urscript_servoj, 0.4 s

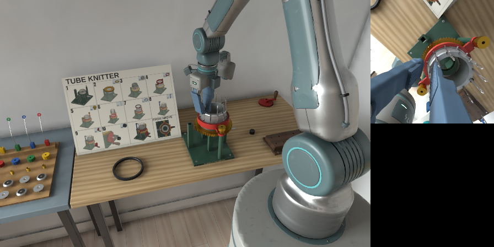R joints -29 21 119 1 39 162, 433 227 195, 1 1 -100, 73 -69 0, 17. Torso joints 187. Base. Camera -370 258 727, 80 4 -60, 4 -100 -3
servoj([-0.5099, 0.3706, 2.0749, 0.0111, 0.6755, 2.8296])
rq_move(207)
set_torso([0.187])
set_base([0.000, 0.000, 0.0000])

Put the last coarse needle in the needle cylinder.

servoj([-0.4361, 0.2686, 2.0450, 0.0159, 0.8120, 2.6723])
set_base([0.000, 0.000, -0.0001])
